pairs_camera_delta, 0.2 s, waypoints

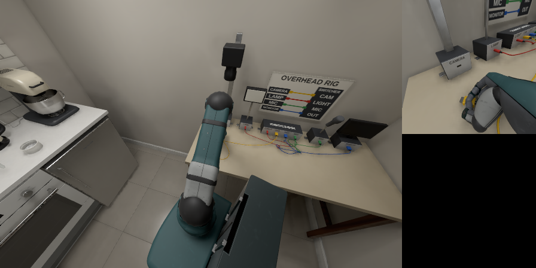R 120 -5 1049, -42 7 90, 89 -13 43, 0, tips 17 40 106, 20 49 107, 7 45 63. Base. Head -59 47. Camera 1629, 0 -69 -73

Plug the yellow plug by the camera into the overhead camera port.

position x=-2 y=+1 z=+1 rotation rx=-5.5 ry=-1.2 rz=+10.8 grip=+1 thumb thumb_x=+4 thumb_y=+19 thumb_z=-12 index index_x=+4 index_y=-16 index_z=-13 middle middle_x=+0 middle_y=+0 middle_z=+0 | base forward=+0 left=+0 turn_left=+0.0
